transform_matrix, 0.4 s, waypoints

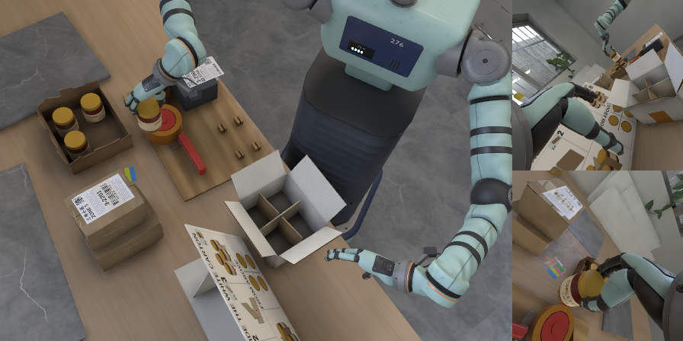R 461 -435 237, -9 -11 -99, 74 -67 1, 45, tips 13 10 105, 18 69 105, 3 68 105. L 594 149 237, 4 -42 -91, -10 90 -42, 81, tips 13 10 103, 18 -89 104, 3 -89 105. Base. Camera 1031 51 1282, -46 -15 -88, -45 89 8
right matrix: 0.665 0.742 -0.086 0.461 0.734 -0.671 -0.105 -0.435 -0.136 0.007 -0.991 0.237; gripper: 0.045; thumb: 0.013 0.010 0.105; index: 0.018 0.069 0.105; middle: 0.003 0.068 0.105
left matrix: -0.994 -0.096 0.044 0.594 -0.106 0.902 -0.419 0.149 0.000 -0.421 -0.907 0.237; gripper: 0.081; thumb: 0.013 0.010 0.103; index: 0.018 -0.089 0.104; middle: 0.003 -0.089 0.105
base: 0.000 0.000 0.000

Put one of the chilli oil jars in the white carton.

right matrix: 0.236 0.971 -0.039 0.468 0.962 -0.239 -0.128 -0.270 -0.134 -0.007 -0.991 0.258; gripper: 0.031; thumb: 0.015 0.044 0.094; index: 0.017 0.045 0.100; middle: 0.004 0.054 0.102
left matrix: -0.994 -0.096 0.045 0.594 -0.106 0.902 -0.419 0.149 0.000 -0.421 -0.907 0.237
